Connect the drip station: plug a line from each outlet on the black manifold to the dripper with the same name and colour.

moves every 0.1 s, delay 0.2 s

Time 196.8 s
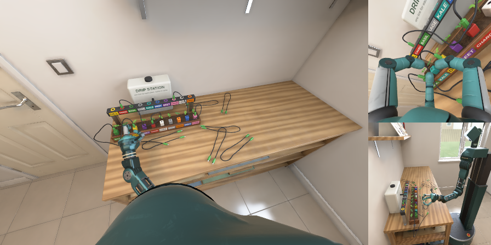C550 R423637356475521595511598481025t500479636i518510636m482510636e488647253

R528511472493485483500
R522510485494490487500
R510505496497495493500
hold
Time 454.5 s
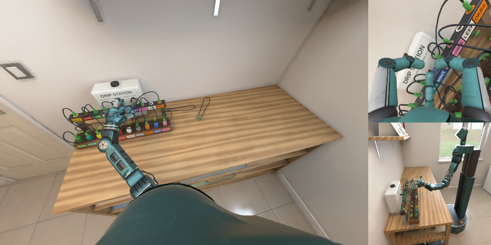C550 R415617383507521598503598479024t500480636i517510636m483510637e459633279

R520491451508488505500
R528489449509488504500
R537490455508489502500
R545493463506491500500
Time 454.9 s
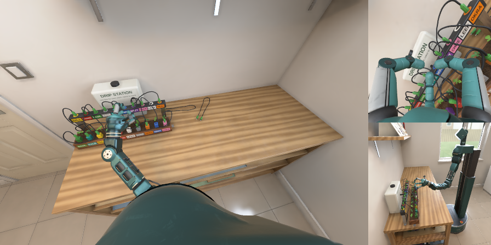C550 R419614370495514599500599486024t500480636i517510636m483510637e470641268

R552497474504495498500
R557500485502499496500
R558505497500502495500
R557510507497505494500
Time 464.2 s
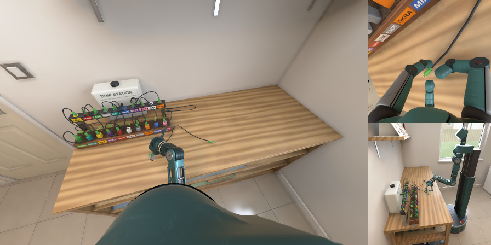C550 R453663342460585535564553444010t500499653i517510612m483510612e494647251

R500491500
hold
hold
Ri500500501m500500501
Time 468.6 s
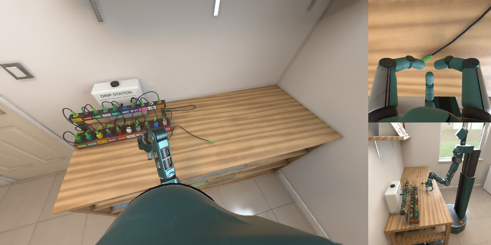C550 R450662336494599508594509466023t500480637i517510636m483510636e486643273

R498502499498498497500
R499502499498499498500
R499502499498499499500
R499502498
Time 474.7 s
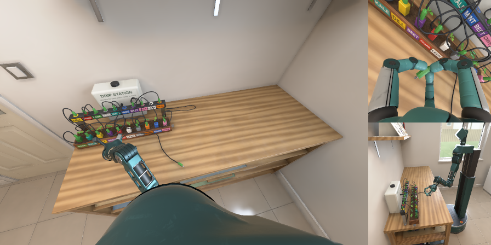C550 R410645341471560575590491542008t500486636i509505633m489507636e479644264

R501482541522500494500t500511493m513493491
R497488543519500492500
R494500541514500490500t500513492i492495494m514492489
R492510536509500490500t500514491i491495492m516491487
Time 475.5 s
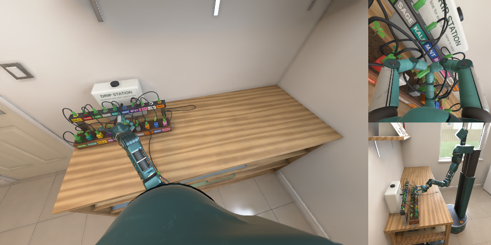C550 R409637374476521595583454531008t500486637i508505634m488507636e474639275

hold
hold
Rm513492490
hold
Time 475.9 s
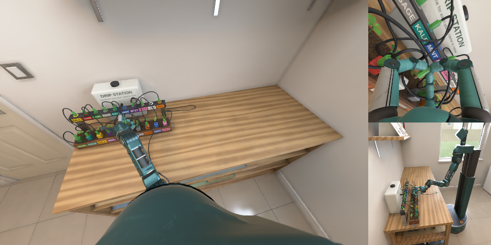C550 R408638377477521595582451531009t500486637i508505634m488507637e473639277

hold
hold
hold
R500504503
R501509506
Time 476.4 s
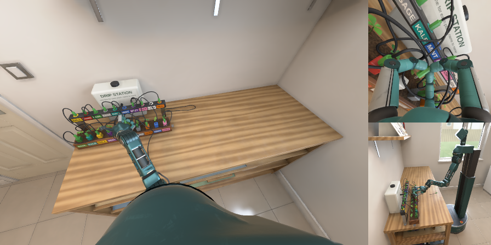C550 R408638377476521595582452531009t500486637i508505634m488507637e473639277

R501512504
R501513501
R500512498
R500511498t500513492i492495493m515491489
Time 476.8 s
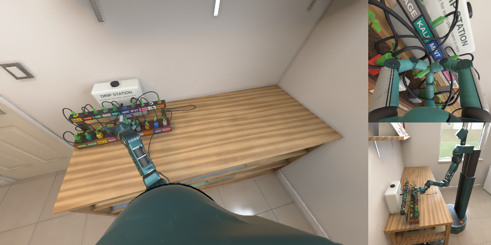C550 R408641378477521595582452531009t500486637i509505634m488507637e473639277

R500506496t500512493i493496494m514492490
R499502493m513492490
R498500490
R498499489
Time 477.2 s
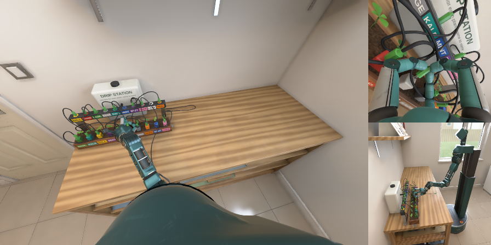C551 R408645377477521595582451531008t500486637i508505634m488507637e474639276

R498501490
R498502490
R499502491
R499503492
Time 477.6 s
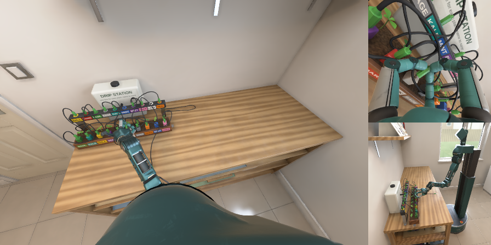C550 R408645373476521595582451531009t500486637i509505634m488507637e474640273

R499503494
hold
R501499503
R502496508
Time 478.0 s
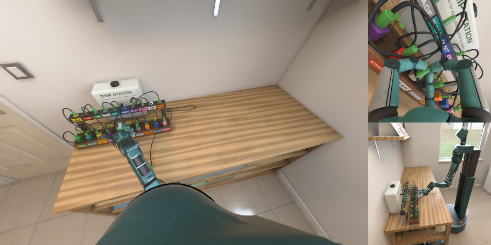C550 R407647369477521595582452531009t500486637i509505634m488507637e475641271

R502494511
R502493513
R502495515
R501498514
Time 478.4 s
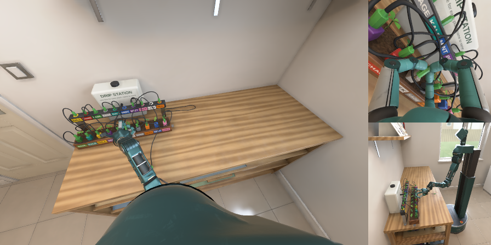C550 R407645372476521595582452531009t500486637i509505634m488507637e475641272

R501500508
R501499503
hold
hold
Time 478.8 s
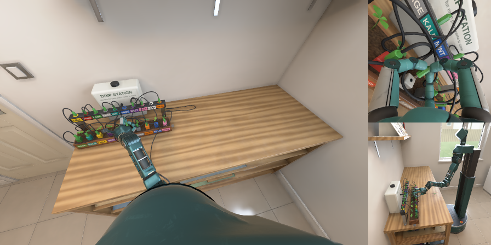C550 R408644377476521595582452531009t500486637i509505634m488507637e473639276

hold
R499503500
R499505500
R500504500
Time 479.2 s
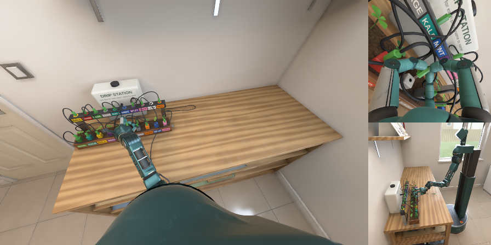C550 R408644377476521595582452531009t500486637i509505634m488507637e473639276

R500502500
R500502500
R500503500
R500505500
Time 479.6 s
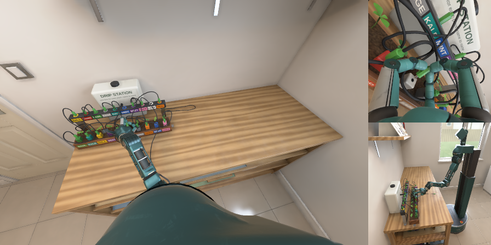C550 R408645377476521595582452531009t500486637i509505634m488507637e473639276

R500505499
R501505496t500512492m514492489
R502505494t500514491i491495492m516491488
R502506492t500515490i489494490m517490486
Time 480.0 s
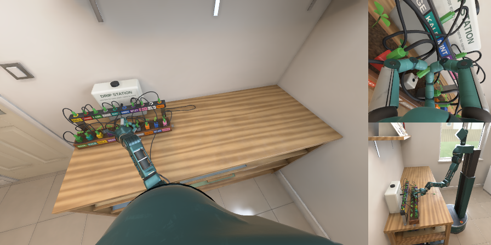C550 R408646377476521595582452531009t500486637i509505634m488507637e473639276

R502506491t500515489i488493489m518490485
R503508489t500516489
R503510488
R503514489
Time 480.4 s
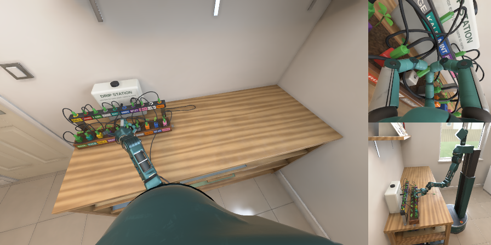C550 R409646375476520595582452530009t500486638i509505634m488507637e474640274

R502518490m519489483
R502521491497499499500
R502524491
R502525491
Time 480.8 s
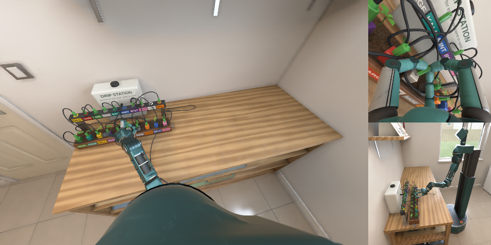C550 R409646374476518596583452529009t500486638i510506634m488507639e475641272

hold
hold
hold
R501521491
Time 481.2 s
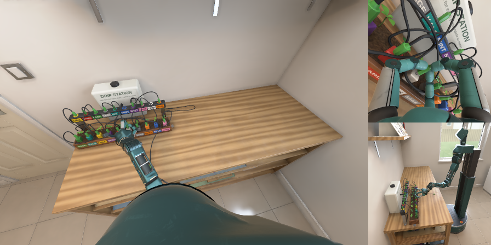C550 R409646374476516596583453529009t500486639i510506635m488507639e475641272

R502518491
R502517491
R502516491
R501518491
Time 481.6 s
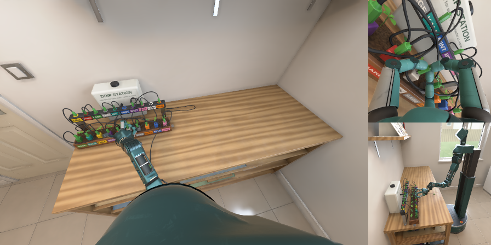C550 R409646373476517595583453530010t500486639i510506634m488507639e476642271

R501520492
R501522493
R501523494
R501523494
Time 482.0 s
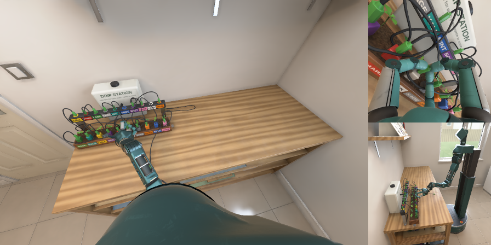C550 R409646372476517596583453529010t500486639i510506633m488507639e476642271

R501520494
hold
hold
R501513496
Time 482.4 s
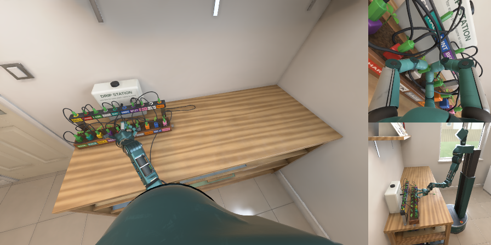C550 R409647372476517596583452529010t500486639i510506633m488507639e476642271

R500507498
R500503499
R500500500t500516487i487492492
R500499500t500511490i491495495m514492486
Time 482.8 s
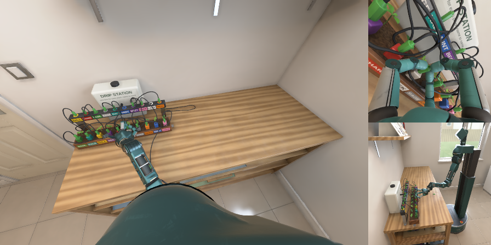C550 R409647372476520595582452531009t500486639i510506632m488507639e476642271

Rt500501495i501501501m504498493
Rt500494498i508505504m496503497
Rt500494498i510506505m494503498
Rt500495499i511506506m495503499
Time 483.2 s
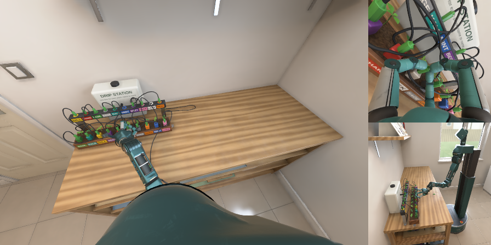C550 R409647371476521595582452531010t500485638i509505632m487507638e476642271

Rt500498500i510506506
R500498502i510506506m499501500
Ri510506506
R501495498i510506506
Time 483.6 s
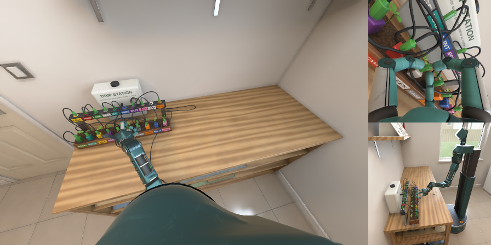C550 R410648371476522595582452532022t500479636i514508634m482510636e477642271

R502492494i510506506
R503490488
R504489482
R506486476i497498498
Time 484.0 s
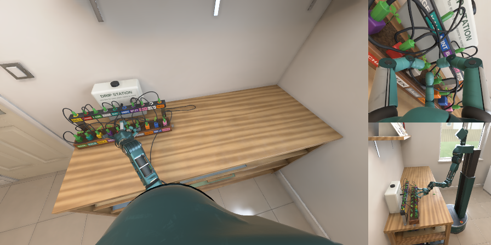C550 R410646369476521595582452532028t500479637i523513639m482510636e477642270

R507485473i494496497
R507485473
R507487475i496498498
R504492485
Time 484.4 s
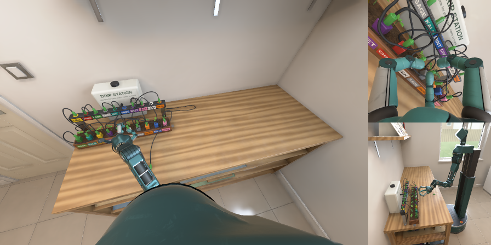C550 R413640359476522595582452532027t500479637i520512638m482510636e480644264

R501497495
hold
hold
R503501490508495491500
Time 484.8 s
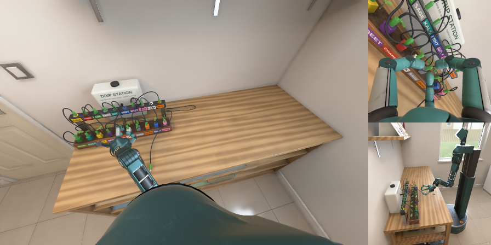C550 R414637353476521595582452532025t500479637i518510636m482510636e482645260

R507502480515489482500
R509503478518485477500
R510504481519485475500
R511506484519485474500
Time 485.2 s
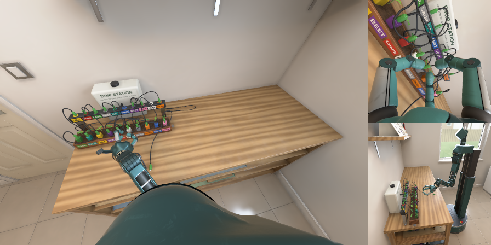C550 R416637348469513594569435532025t500479637i518510636m482510636e485646256

R511507486519485473500
R511507487518485473500
R511506488518484473500
R512507489517484473500
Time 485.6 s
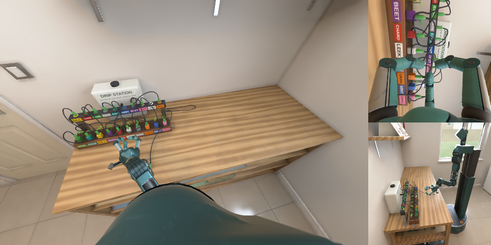C550 R420639341451503587531407521025t500479637i518510636m482510636e492647249

R512507490516484473500
R511507491516484473500
R511507491516483473500
R511507491515483473500
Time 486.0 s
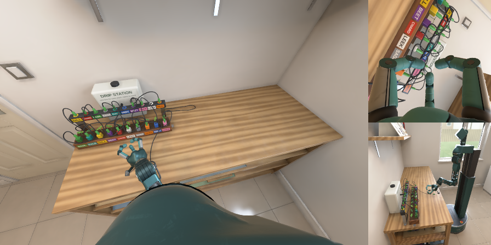C550 R424642336433506574490401499025t500479637i518510636m482510636e496647244

R511507492514482473500
R511507492513482473500
R511506492513481473500
R511507493513481473500
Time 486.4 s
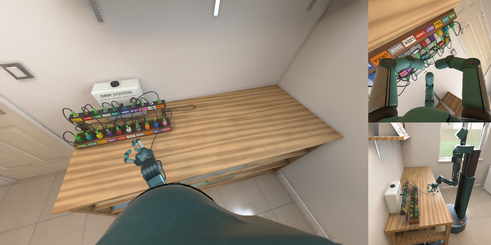C550 R429646332421521557456415471025t500479637i518510636m482510636e497647242

R510507493512480473500
R510507493511479472500
R510507493510479472500
R509507493509479473500
